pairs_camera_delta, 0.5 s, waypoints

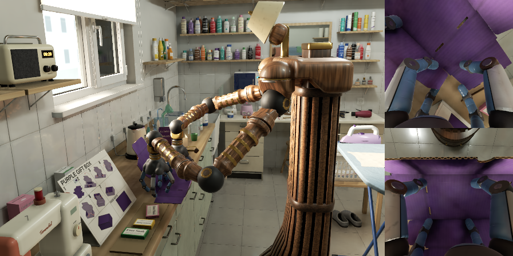R -80 266 1972, 2 97 24, -80 16 -57, 145, tips 0 -83 179, 82 0 179, 0 82 179, -82 0 179. L -181 316 1759, 2 94 35, 99 3 -13, 78, tips 0 49 179, 48 0 179, 0 -49 179, -49 0 179. Base. Camera 1631, -3 -97 -23

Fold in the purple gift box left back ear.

R: position x=+2 y=+21 z=+5 rotation rx=+0.0 ry=+0.0 rz=+0.0 grip=+1 thumb thumb_x=+0 thumb_y=+0 thumb_z=+0 index index_x=+0 index_y=+0 index_z=+0 middle middle_x=+0 middle_y=+0 middle_z=+0 ring ring_x=+0 ring_y=+0 ring_z=+0 | L: position x=+1 y=-2 z=+6 rotation rx=+0.5 ry=-0.1 rz=+0.3 grip=+1 thumb thumb_x=+0 thumb_y=+0 thumb_z=+0 index index_x=+1 index_y=+0 index_z=+1 middle middle_x=+0 middle_y=+0 middle_z=+1 ring ring_x=-1 ring_y=+0 ring_z=+0 | base forward=+0 left=+0 turn_left=+0.0
